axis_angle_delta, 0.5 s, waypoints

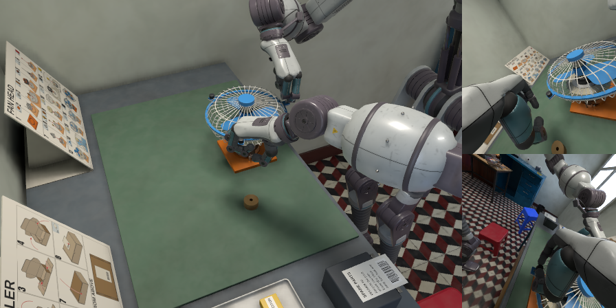R 431 -120 180, -1 0 -100, 12 99 0, 3, tips 24 40 133, 27 72 136, 9 55 82. L 633 44 159, 14 -16 -98, -65 73 -21, 11, tips 24 -36 134, 26 -80 136, 9 -54 92. Base. Camera 943 701 844, -28 -68 -68, -92 40 -2

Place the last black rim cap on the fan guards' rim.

right position: 0.0 0.0 -0.6; rotation: 0.94 0.04 -0.34 0.2; gripper: 0.0; thumb: 0.0 0.3 -0.1; index: 0.1 -0.3 -0.1; middle: 0.0 0.0 0.0
left position: -0.1 0.0 0.0; gripper: 1.0; thumb: 0.0 0.0 0.0; index: 0.0 0.0 0.0; middle: 0.0 0.0 0.0
base: 0.0 0.0 0.0
